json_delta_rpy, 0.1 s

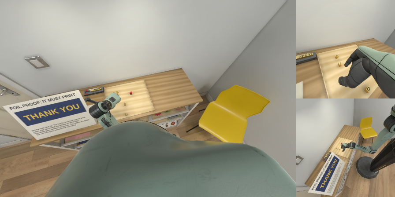R 556 108 111, 33 25 -91, 59 -81 -1, 27, tips 20 24 149, 20 88 150, 8 52 90, -13 48 80. Base. Camera 94 -24 791, 49 -18 -85, -35 -94 0

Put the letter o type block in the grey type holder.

{"arm": {"position": {"x": -8.8, "y": -5.7, "z": -1.7}, "rotation": {"roll": 0.6, "pitch": -0.7, "yaw": -3.9}}}
